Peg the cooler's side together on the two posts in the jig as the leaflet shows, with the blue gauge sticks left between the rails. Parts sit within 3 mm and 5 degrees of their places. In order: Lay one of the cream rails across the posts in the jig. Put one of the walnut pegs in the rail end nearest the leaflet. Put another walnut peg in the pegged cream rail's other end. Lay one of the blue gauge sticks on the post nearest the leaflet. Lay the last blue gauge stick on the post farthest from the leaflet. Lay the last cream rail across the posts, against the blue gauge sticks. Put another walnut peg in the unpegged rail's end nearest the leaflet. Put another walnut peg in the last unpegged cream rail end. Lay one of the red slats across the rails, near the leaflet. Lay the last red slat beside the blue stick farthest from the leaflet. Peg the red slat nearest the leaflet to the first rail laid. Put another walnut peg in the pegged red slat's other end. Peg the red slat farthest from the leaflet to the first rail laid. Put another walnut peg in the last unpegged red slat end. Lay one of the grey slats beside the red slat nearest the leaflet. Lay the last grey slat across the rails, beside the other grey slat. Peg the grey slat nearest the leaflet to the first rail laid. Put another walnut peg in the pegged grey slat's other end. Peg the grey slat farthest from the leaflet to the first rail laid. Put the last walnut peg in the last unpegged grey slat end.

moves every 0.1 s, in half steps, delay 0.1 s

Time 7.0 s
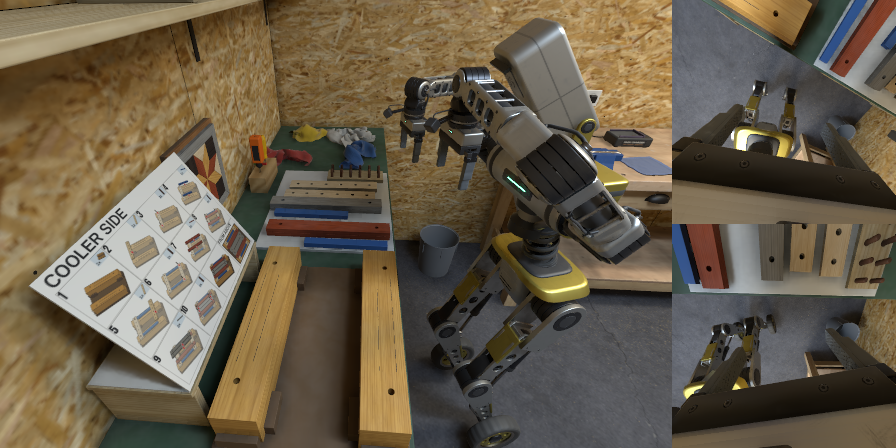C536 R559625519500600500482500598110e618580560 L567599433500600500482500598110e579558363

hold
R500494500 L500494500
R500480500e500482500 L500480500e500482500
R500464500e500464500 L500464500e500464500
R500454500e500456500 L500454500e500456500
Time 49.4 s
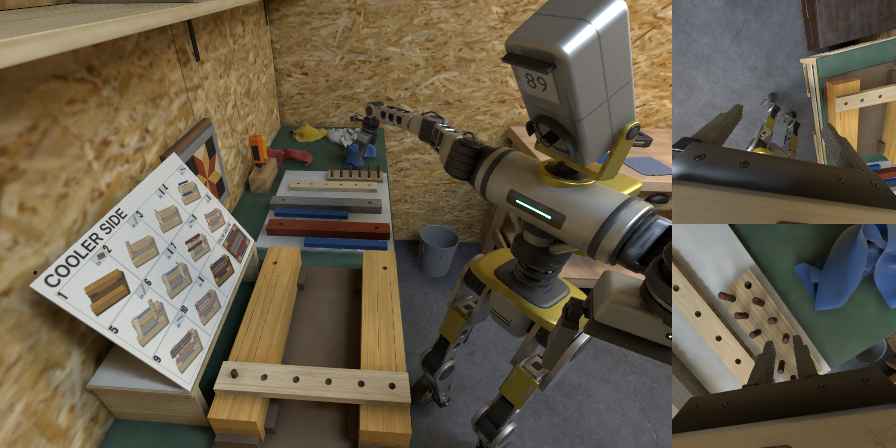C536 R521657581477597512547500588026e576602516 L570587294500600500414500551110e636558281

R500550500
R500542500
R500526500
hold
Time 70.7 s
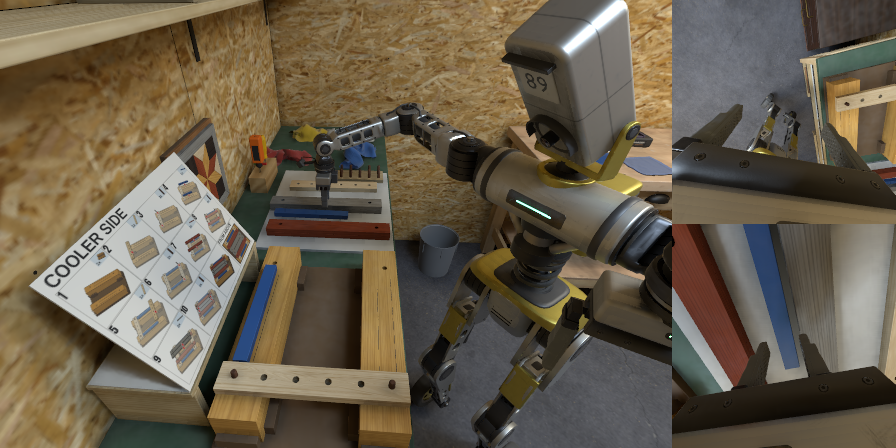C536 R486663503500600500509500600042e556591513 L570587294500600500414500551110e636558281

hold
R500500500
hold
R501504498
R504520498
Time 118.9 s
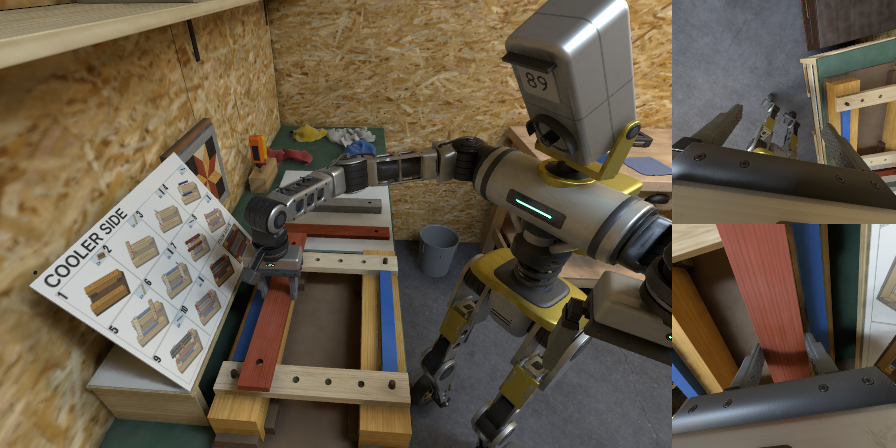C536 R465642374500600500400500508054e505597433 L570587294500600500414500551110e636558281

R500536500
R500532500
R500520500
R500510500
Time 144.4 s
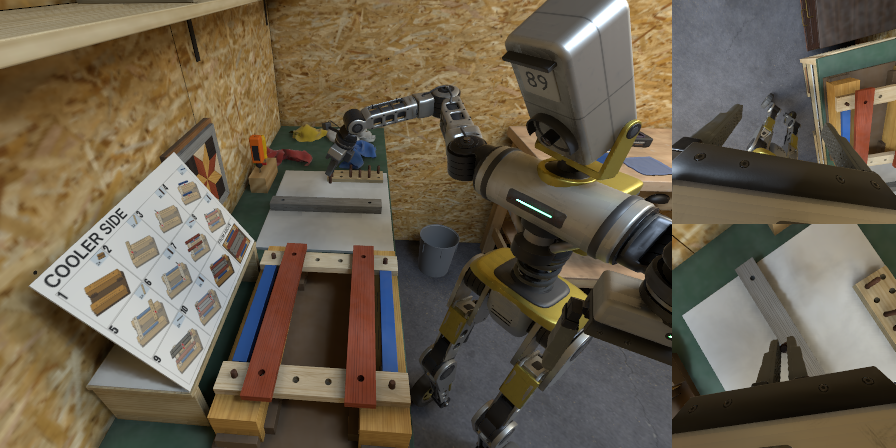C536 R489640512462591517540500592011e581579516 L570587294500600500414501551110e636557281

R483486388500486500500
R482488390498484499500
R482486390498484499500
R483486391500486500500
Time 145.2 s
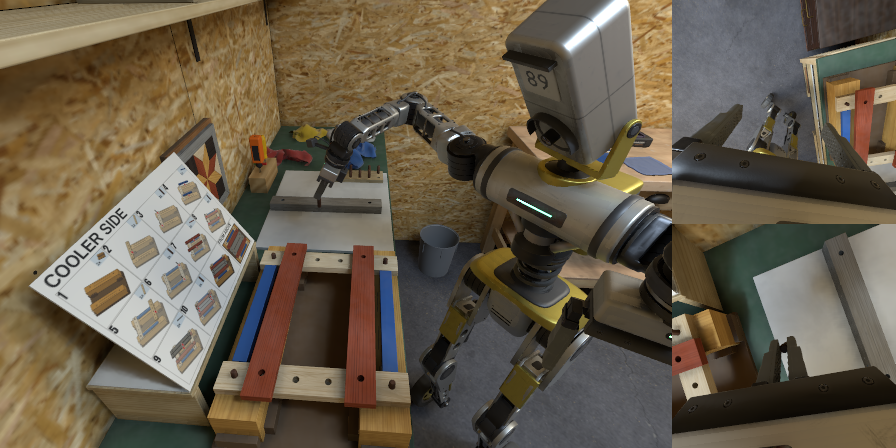C536 R481634464459591509519499598011e556583513 L570587294500600500414500551110e636557281

R483490388500484500500
R483490388500486500500
R483492388498486499500
R482492390500486500500
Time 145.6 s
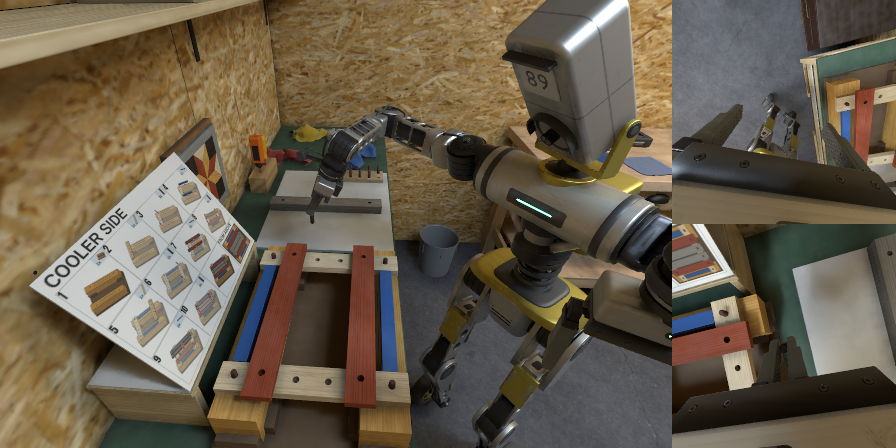C536 R478632440458591504508500600011e536590503 L570587294500600500414500551110e636557281

R482490390500486500500e422524423
R483492388499486502500
R484492389499484502500
R484494389500484500500
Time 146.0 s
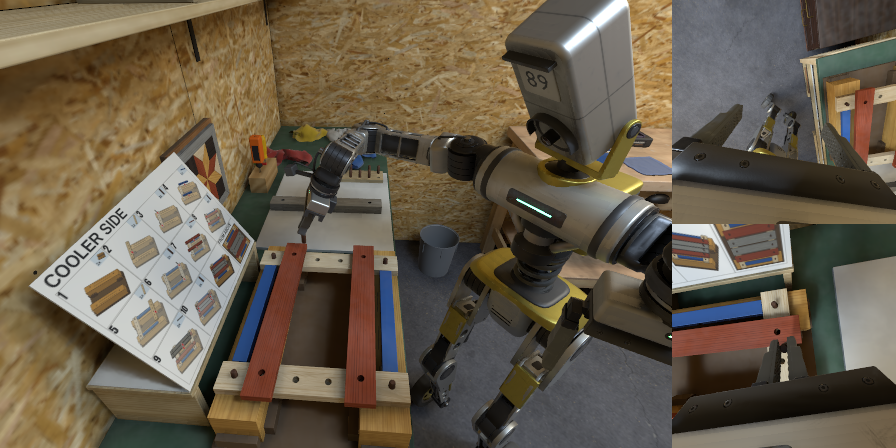C536 R474630416458591499498500600011e518596486 L570587294500600500414500551110e636557281

R483494388500486500500
R483496388499486502500
R484496389499486502500e471500407
R484496389499484502500e476490403
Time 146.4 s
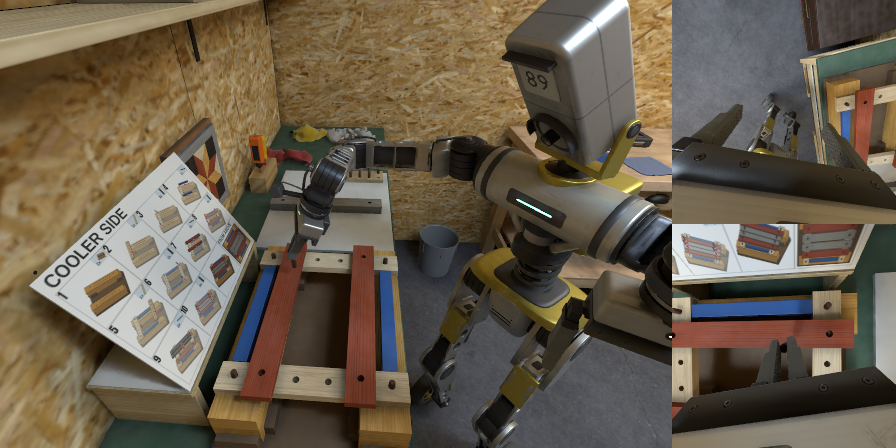C536 R470629395458591495488500599011e508599465 L570587294500600500414501551110e636557281

R483498388500484500500
R483498388500486500500
R483498388499486502500
R484498389499484502500
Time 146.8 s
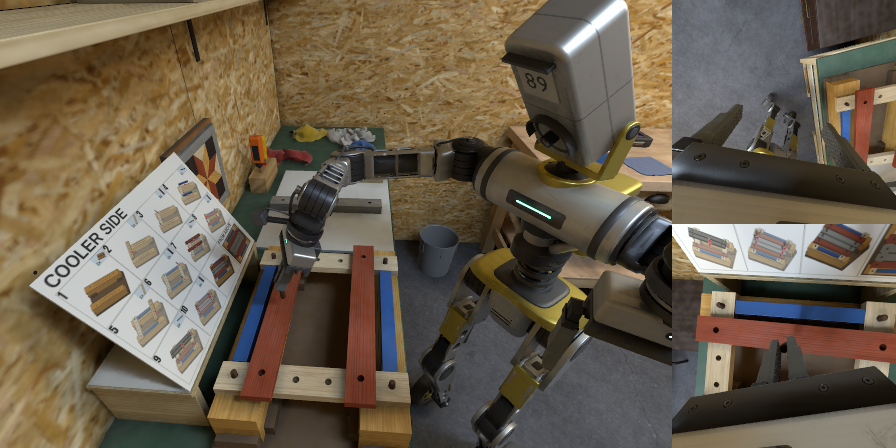C536 R466628367459591491476499597011e504597443 L570587294500600500414500551110e636558281

R483498388497484500500
R482500390497486500500
R482500395499486502500
R487500413499488502500
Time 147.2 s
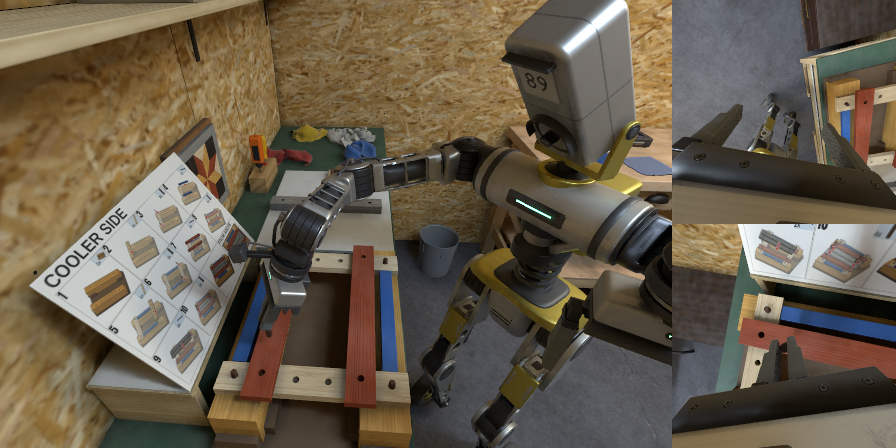C536 R463628343461591486466500594011e507595420 L570587294500600500414501551110e636558281

R490500439499492502500
R492500470
R494500491
hold
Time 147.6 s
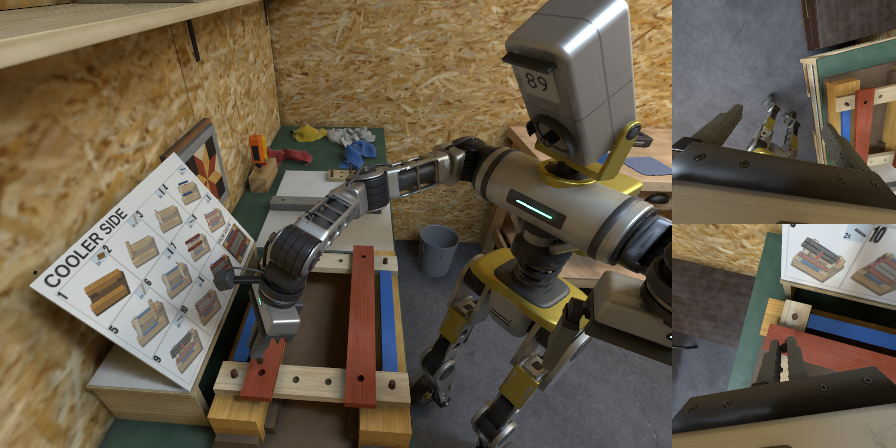C536 R461628332461591484461500592011e514592405 L570587294500600500414500551110e636558281

hold
R499508502
R497520500
R498530499
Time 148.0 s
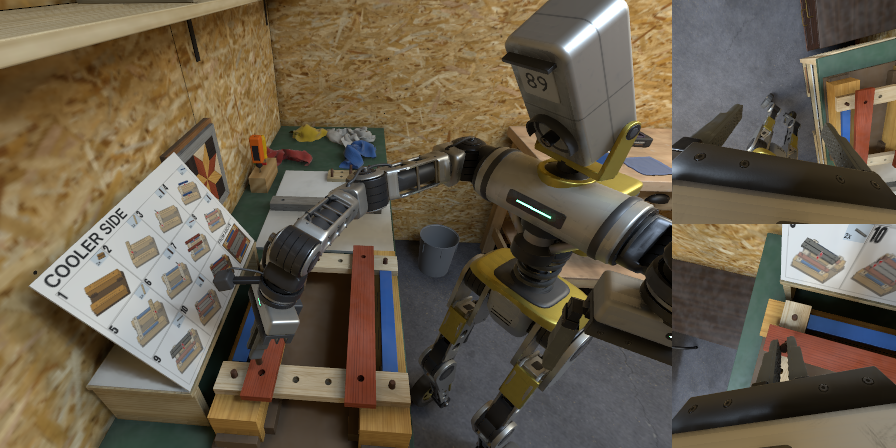C536 R461629332461591484461500592011e514592405 L570587294500600500414500551110e636558281

R500534497
R500532500
R502528501
R502522501
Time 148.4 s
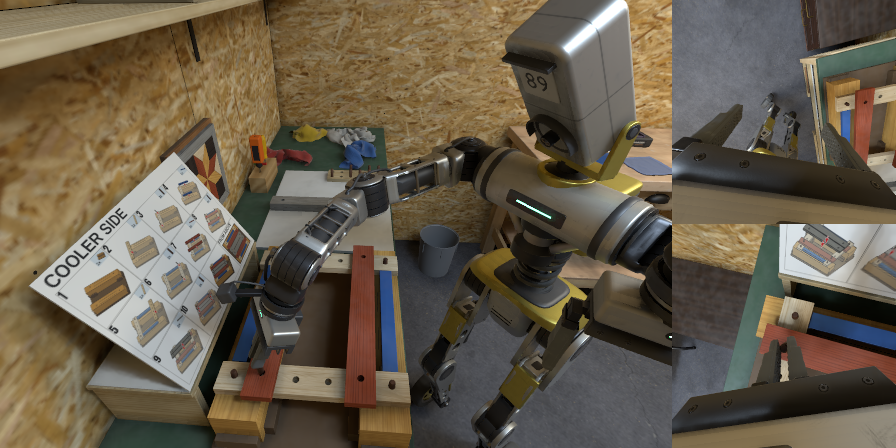C536 R461636332461591484461500592011e514595405 L570587294500600500414500551110e636558281

R501516498
R500512500e499498504
R502510501
R500512500
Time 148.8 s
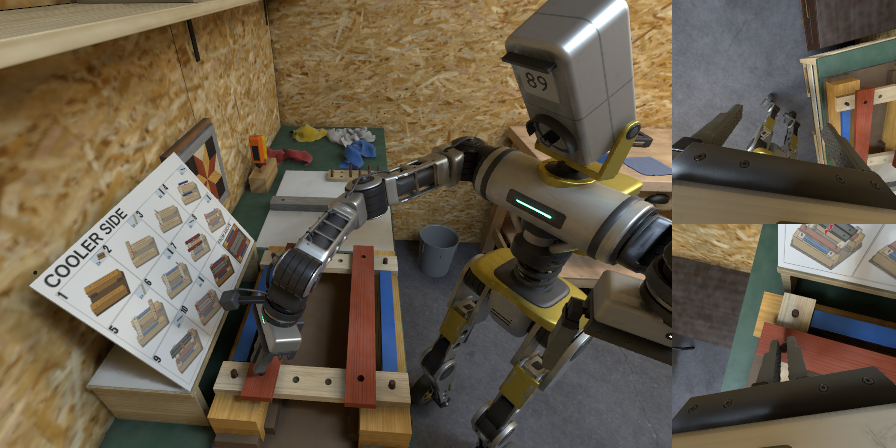C536 R461640332461591484461500592011e513597406 L570587294500600500414500551110e636558281

R500518500
R500518500
R500516500
R500508500
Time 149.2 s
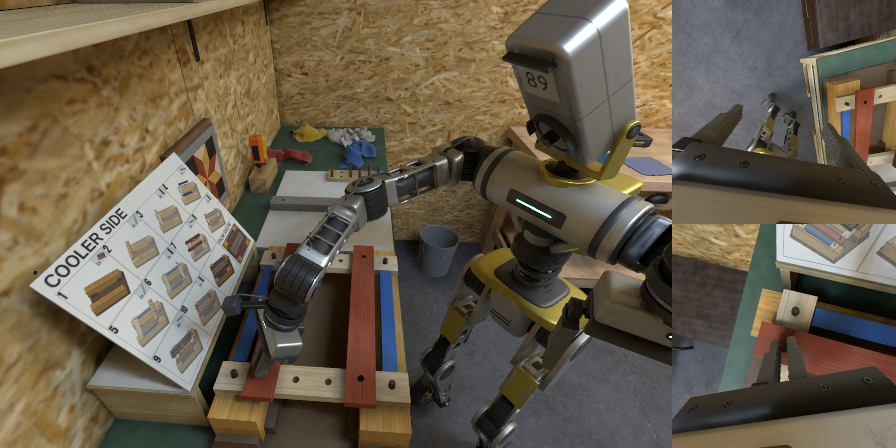C536 R461643332461591484461500592011e513598406 L570587294500600500414500551110e636558281

hold
hold
hold
R500500500500500500515
hold
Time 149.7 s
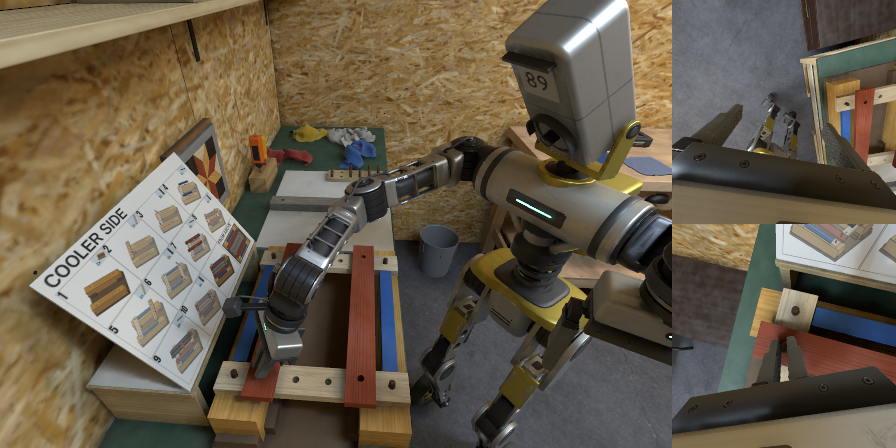C536 R461644332461591484461500592013e513599406 L570587294500600500414500551110e636558281

R500498500
hold
R500488500
R500468500
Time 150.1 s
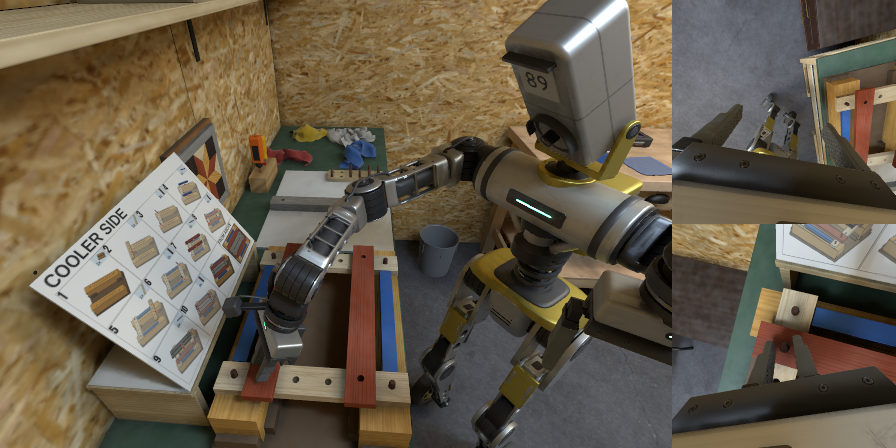C536 R461643332461591484461500592026e513599406 L570587294500600500414500551110e636558281

R503452520500502500500
R511448553501508498500
R515462585500516497500
R519482603500518497500
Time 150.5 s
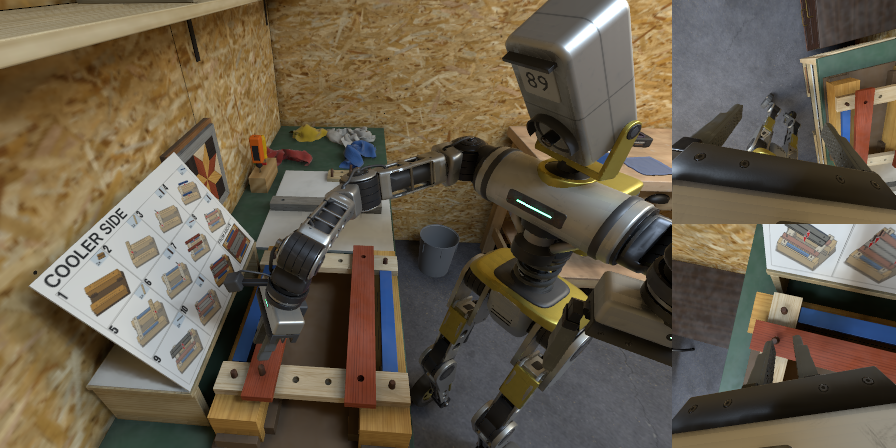C536 R463634339461591485465500594026e510596412 L570587294500600500414500551110e636558281

R522498613502520497500
R523504614504520495500e483512601
R523504614502520494500e490506602
R523506614501520496500
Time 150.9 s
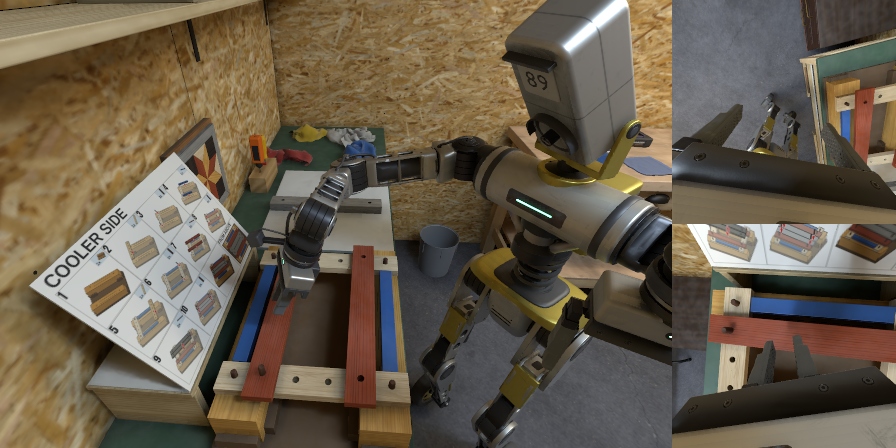C536 R467632363461592491479500598026e505598434 L570587294500600500414500551110e636557281

R525506612501520496500
R525506612502518494500
R525504612502518494500
R526506613501518496500
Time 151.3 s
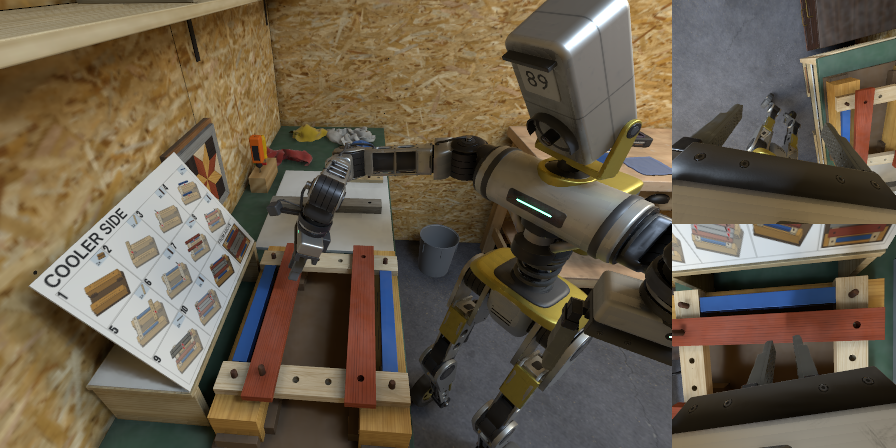C536 R472633387463593497492500600026e505600455 L570587294500600500414500551110e636557281

R526506613501518496500
R526508613501518496500
R527508612501516496500
R527508612501516496500
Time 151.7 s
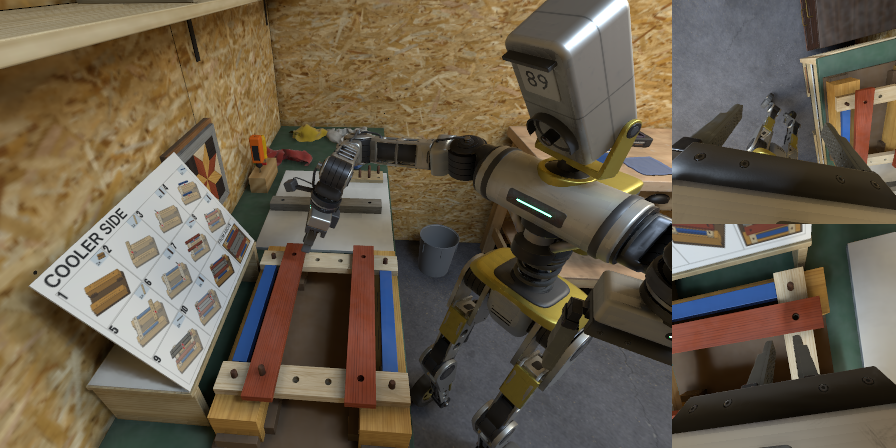C536 R478634411465594501505501600026e513600476 L570587294500600500414500551110e636557281

R527508612501516496500
R527508609501516496500
R527508609501514496500
R528508610501514496500
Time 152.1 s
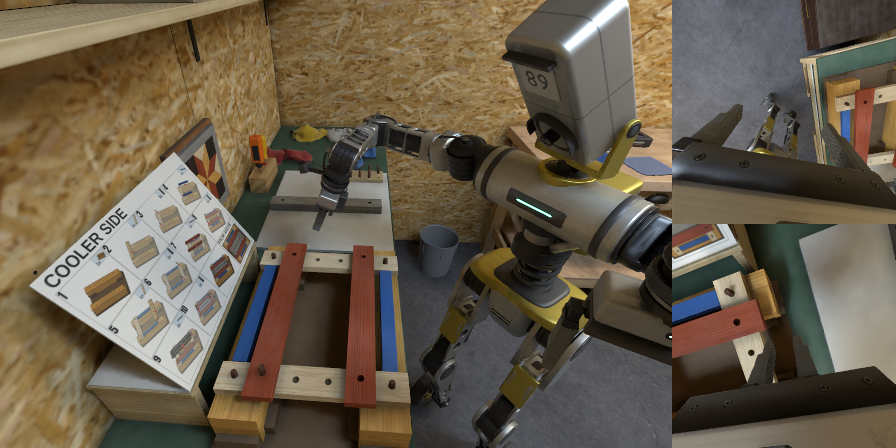C536 R483636432467594505516500599026e527594496 L570587294500600500414500551110e636557281

R528510610501514496500e597458564
R530510608499512494500e601462552
R530510608498512496500e605466542
R530510608500512497500
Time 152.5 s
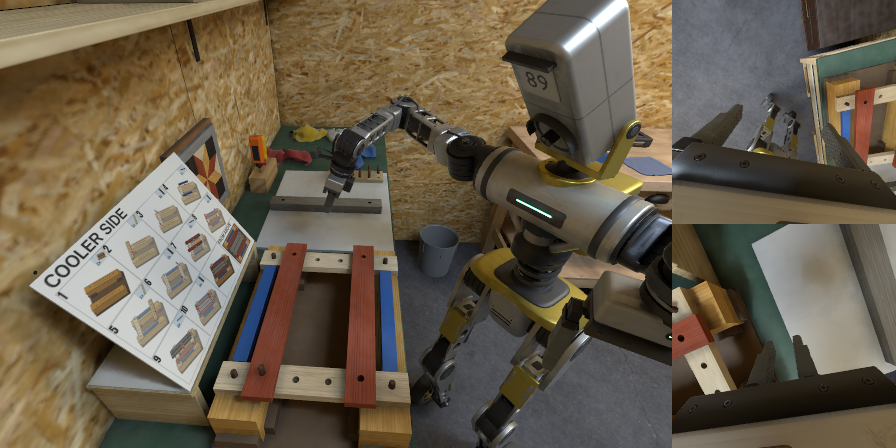C536 R491638459471595508526500596026e548585510 L570587294500600500414500551110e636558281

R531512607500512497500
R531512607500512497500
R531512607500512497500
R532514608501510496500
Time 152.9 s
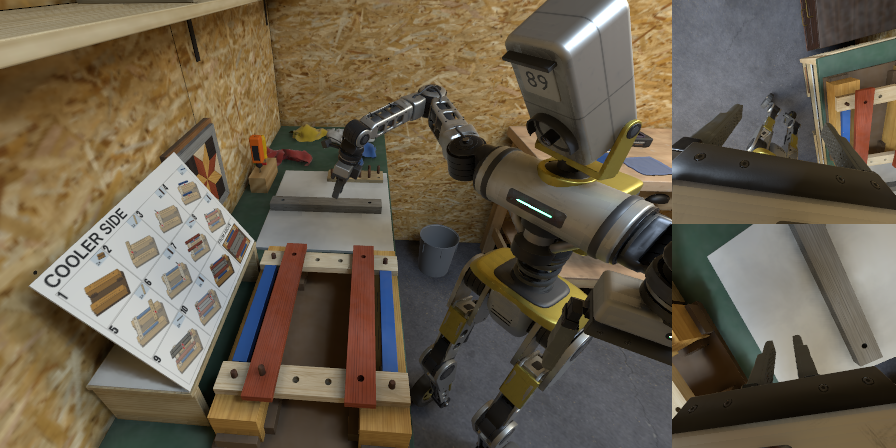C536 R497641482474596509535501594026e570578515 L570587294500600500414500551110e636557281

R532514608501510496500e567494500
R531514607498510496500
R532516605498508496500
R534516606500508497500
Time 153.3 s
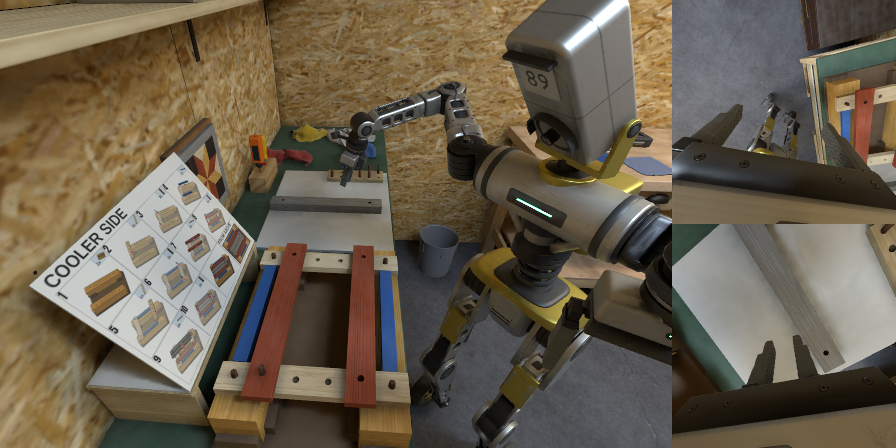C536 R504644505477597510542501591026e585576515 L570587294500600500414500551110e636557281

R535516605500508497500
R535518605500508497500e527512497
R535518605500506497500e520520500
R535520605500506497500
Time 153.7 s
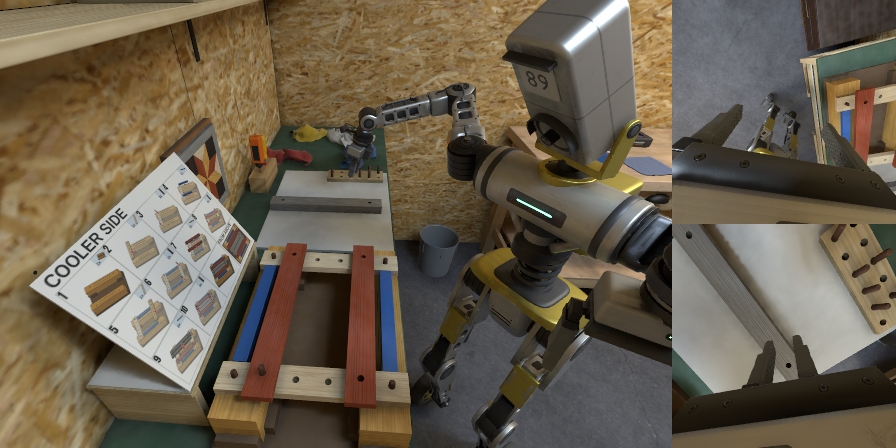C536 R512648528480597510546500589026e593577514 L570587294500600500414500551110e636557281

R536520603500506497500
R536520603500504497500
R536522603500504497500
R537524602500504497500
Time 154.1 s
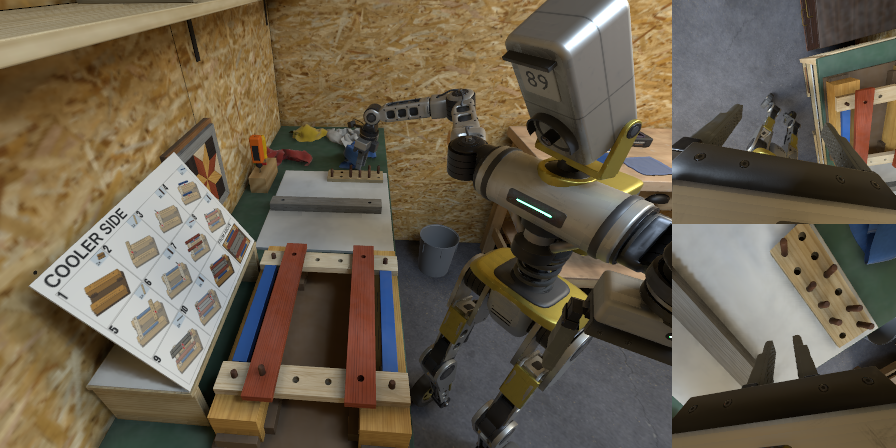C536 R520652551482598510550501587026e594582514 L570587294500600500414500551110e636557281

R537522602500502497500
R537522602500502497500
R533520591500502497500
R525516568
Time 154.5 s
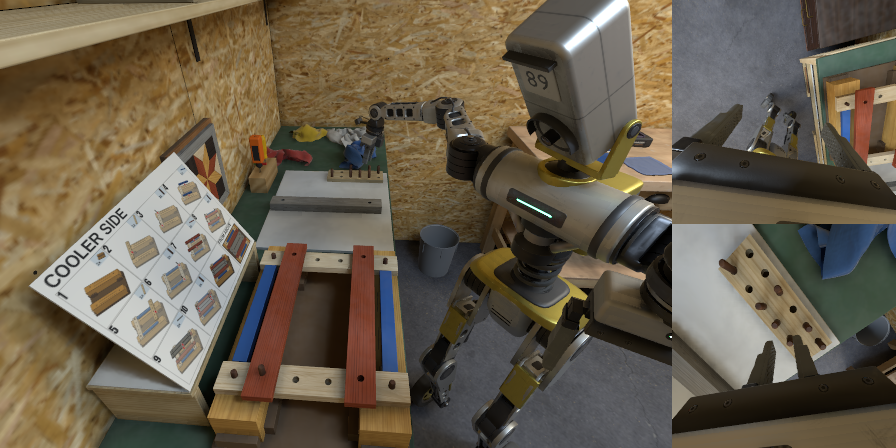C536 R529657573484598509551501586026e587589516 L570587294500600500414500551110e636557281

R514510542501502498500
R506504519
hold
hold
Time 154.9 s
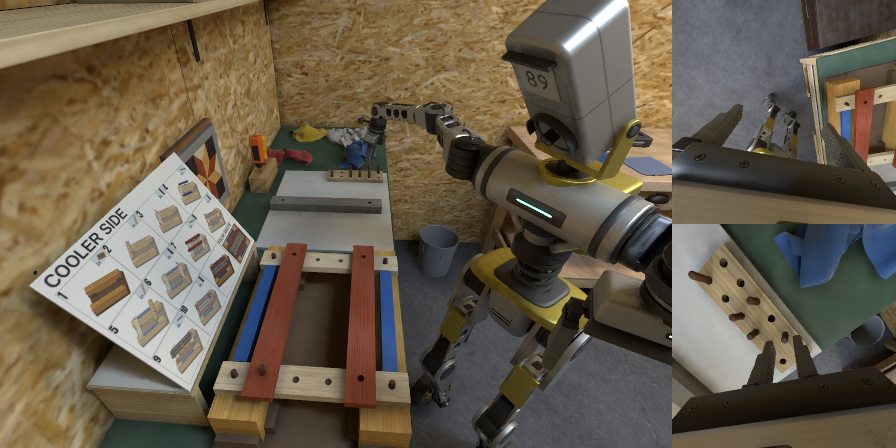C536 R531659580485598508552501585026e580593517 L570587294500600500414500551110e636557281

R501520498
R501542498
R498548499
R498542499
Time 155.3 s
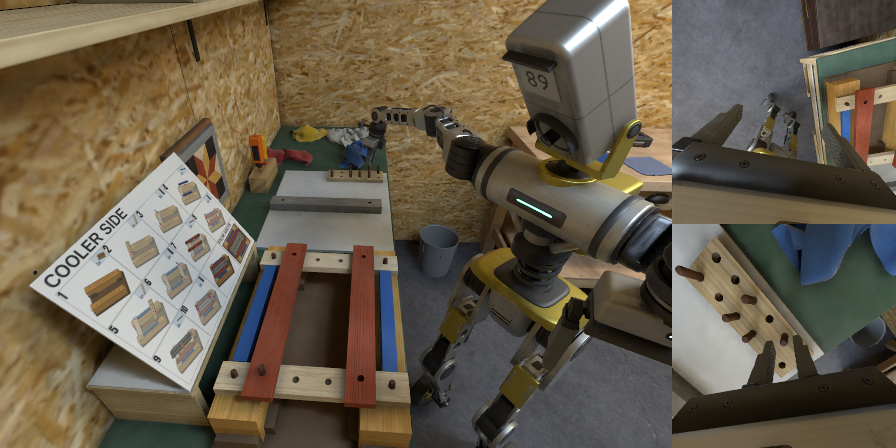C536 R532665580485598509552500585026e580595516 L570587294500600500414500551110e636557281

R500524500
R500508500
hold
hold
R500500500500500500474
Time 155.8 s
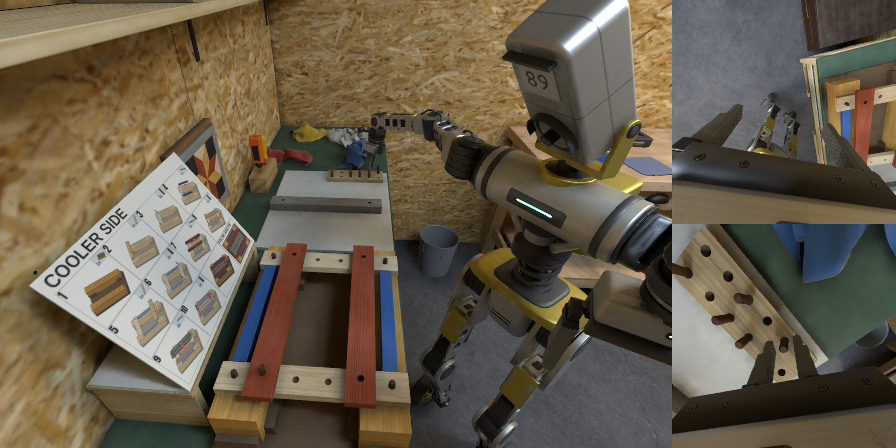C536 R531669580485598509552500585026e578599516 L570587294500600500414500551110e636557281

hold
hold
hold
R500488500
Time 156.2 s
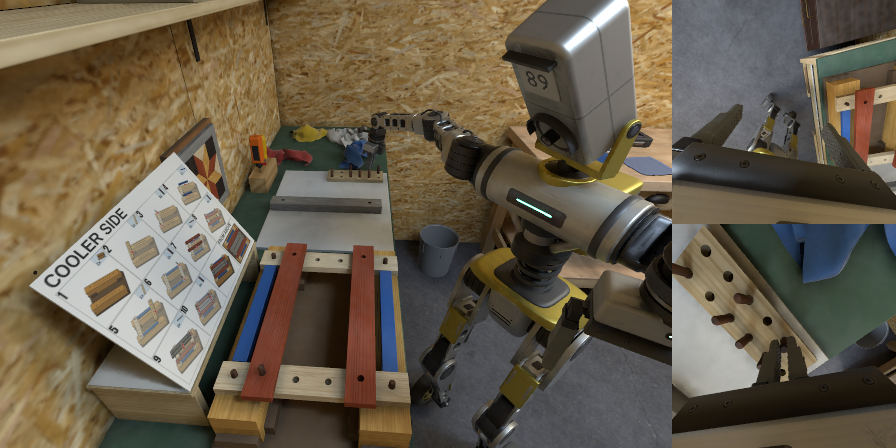C536 R531669580485598509552500585010e578599516 L570587294500600500414500551110e636557281

R500466500
R497442490
R492420474
R482422450500498500500
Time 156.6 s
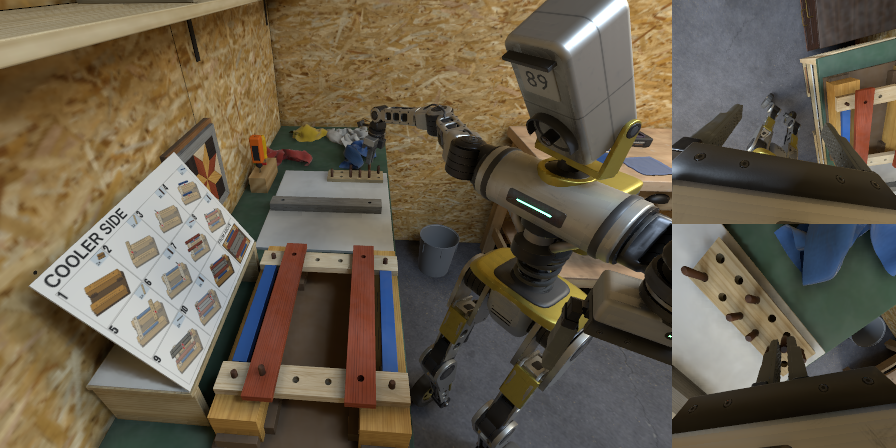C536 R531660579485598509552500585010e581595517 L570587294500600500414501551110e636557281

R471444424
R464466407
R461474397
R460478396497498500500
